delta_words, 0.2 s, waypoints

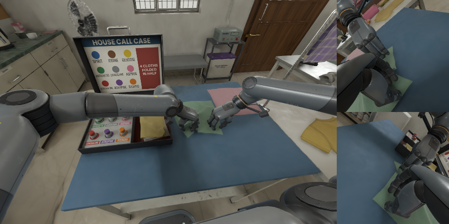R 237 479 368, -1 100 -1, -99 -1 -11, 19, tips 17 29 124, 25 65 125, 6 65 124, -13 40 67. L 93 481 358, 1 100 -1, -99 1 -14, 20, tips 17 -28 124, 25 -64 124, 6 -65 125, -13 -40 67. Base. Head -11 46. Camera 500, 0 72 70, 100 0 0

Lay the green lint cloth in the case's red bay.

R right 4 down 7 tipaway 0 close 1t500499500i500500500m500500501r500500500 L left 3 down 6 near 1 open 1t500501500i500498501m500500499r500500500 B500500500 E501500
